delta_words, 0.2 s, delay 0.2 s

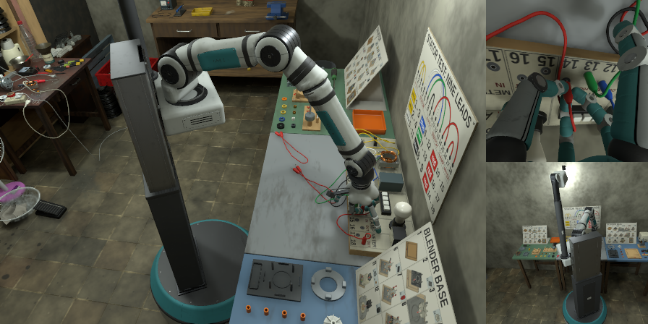R 344 961 828, 20 97 13, 78 -24 58, 7, tips 0 -10 142, 90 -29 145, 9 9 144, -8 9 143, -89 -29 145. Base. Camera 1017, -5 66 75, 100 7 0

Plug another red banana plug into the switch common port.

R left 4 down 13 near 1 tipaway 0 close 2t500521484i500500500m485484485r514484486l499500500 B500500500
